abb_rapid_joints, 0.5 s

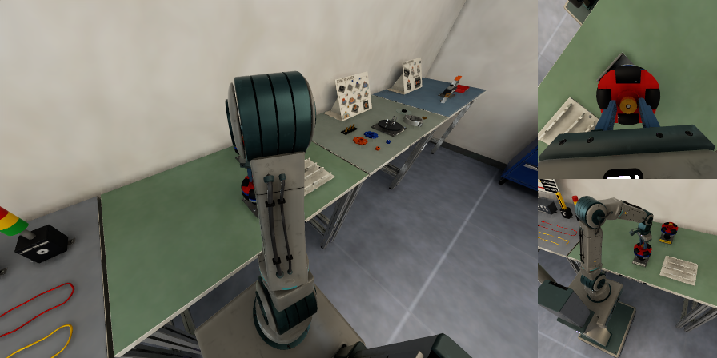R joints 12 11 -15 114 3 55 -168, 437 -178 143, 0 -1 -100, 64 76 0, 39. Torso joints 467. Base. Camera -10 100 634, 58 -44 -69, -60 -80 0
MoveAbsJ [11.8,10.6,-14.9,114.3,3.0,55.0,-168.0], vmax, fine, tool0;
g_MoveTo 38.6;
Set_torso [467.1];
Set_base [0.0,0.0,0.0];

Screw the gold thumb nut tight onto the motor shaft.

MoveAbsJ [34.6,10.6,10.5,114.3,-2.6,54.9,-172.5], vmax, fine, tool0;
